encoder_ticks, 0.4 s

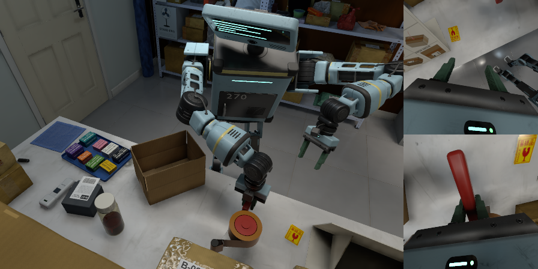R joints 118 2 -108 59 -77 77 -99, 592 -10 908, 1 0 -100, 45 90 0, 22. L joints 147 58 -122 129 -90 59 9, 446 218 1007, 29 -21 -93, -85 -51 -15, 70. Torso joints 432. Base. Camera 1136 -167 1729, -74 -3 -67, -6 100 2
3387,2074,818,2714,1167,2919,918,22,3724,2711,660,3517,1023,2721,2150,70,432,0,0,2048

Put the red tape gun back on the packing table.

3383,2061,818,2696,1164,2918,917,0,3724,2712,660,3518,1022,2720,2150,70,432,0,0,2048
